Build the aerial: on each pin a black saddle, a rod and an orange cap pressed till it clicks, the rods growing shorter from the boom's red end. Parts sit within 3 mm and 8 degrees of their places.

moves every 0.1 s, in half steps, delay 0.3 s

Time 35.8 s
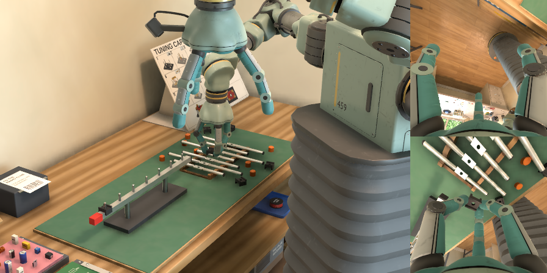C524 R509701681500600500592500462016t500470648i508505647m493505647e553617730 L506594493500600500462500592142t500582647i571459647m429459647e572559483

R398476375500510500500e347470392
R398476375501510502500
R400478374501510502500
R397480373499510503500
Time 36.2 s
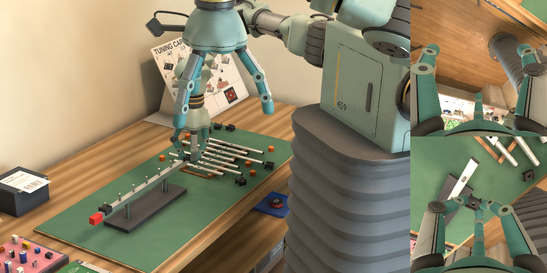C524 R493698662500600500590500457016t500470648i508505647m493505647e528614719 L506594493500600500462500592142t500582647i571459647m429459647e573559482

R398486372498510501500
R398490372498508501500
R401494376498508501500
R411496388500508500500
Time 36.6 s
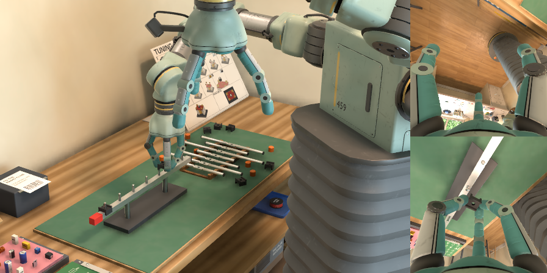C524 R477695644500600501588500452016t500470648i508505647m493505647e508611702 L506594493500600500462500592142t500582647i571459647m429459647e573559482

R423498404498508501500
R446500430
R465504454
R483504475
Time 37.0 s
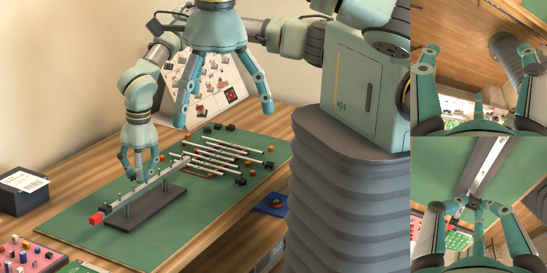C524 R462694625500600500586500449016t500470648i508505647m493505647e495611683 L506594493500600500462500592142t500582647i571459647m429459647e573558482

R493504488
R498502497501502502500
hold
R502498499
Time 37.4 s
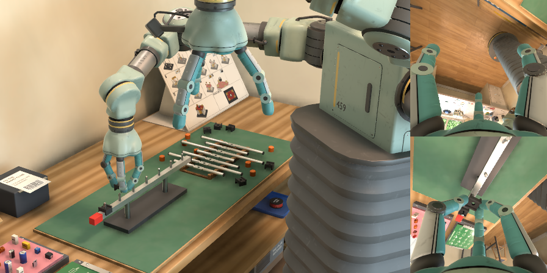C524 R455695616500600500585499447016t500470648i508505647m493505647e490612673 L506595492500600500462500592142t500582647i571459647m429459647e573558482

hold
hold
hold
hold
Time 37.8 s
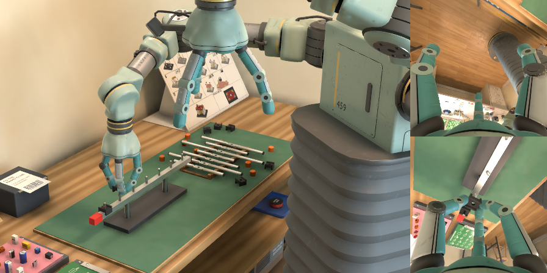C524 R454696615500600500584500446016t500470648i508505647m493505647e490613672 L506594493500600500462500592142t500582647i571459647m429459647e573558482

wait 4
R503500501
R504504502
R504508502
R504510502
R503510501
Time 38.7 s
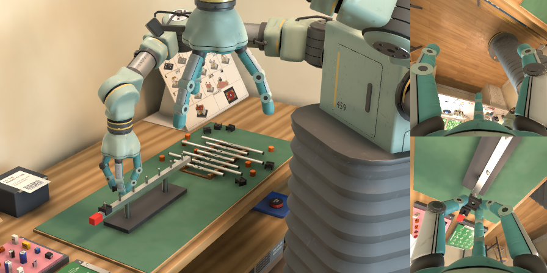C524 R454695615500600500584500446016t500470648i508505647m493505647e490613672 L506594493500600500462500592142t500582647i571459647m429459647e573558482

R503510501e495502489
R502510499
R503510501
R503512501
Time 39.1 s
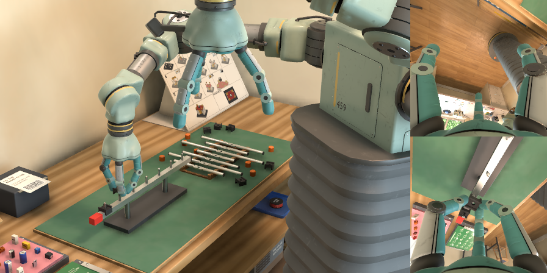C524 R454697616500600500584500446016t500470648i508505647m493505647e490614672 L506594493500600500462500592142t500582647i571459647m429459647e573558482

R504512500
R504512500
R503512501
R502512499
